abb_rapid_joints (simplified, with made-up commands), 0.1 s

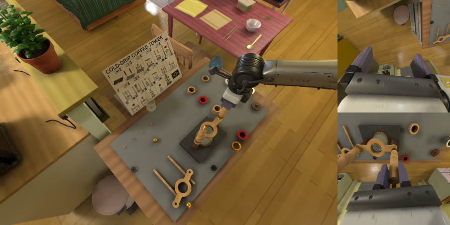R joints 100 58 -119 112 -93 69 -167, 468 -312 301, 0 0 -100, 65 -76 0, 23. L joints 22 111 -8 115 114 -95 21, 331 498 570, 0 0 -100, 0 -100 0, 94. Torso joints 751. Base. Head -15 63. Camera 221 -16 840, 43 -11 -89, -25 -97 0
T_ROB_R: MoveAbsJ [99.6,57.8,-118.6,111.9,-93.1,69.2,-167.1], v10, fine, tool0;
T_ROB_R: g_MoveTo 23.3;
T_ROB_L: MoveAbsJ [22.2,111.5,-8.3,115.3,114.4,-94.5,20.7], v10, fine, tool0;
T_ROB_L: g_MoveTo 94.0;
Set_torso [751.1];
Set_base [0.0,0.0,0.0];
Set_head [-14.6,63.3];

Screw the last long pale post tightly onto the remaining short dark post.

T_ROB_R: MoveAbsJ [98.5,57.4,-118.8,111.7,-93.9,68.4,-166.7], v60, fine, tool0;
T_ROB_R: g_MoveTo 15.1;
Set_base [0.0,0.1,0.0];
Set_head [-14.4,63.3];
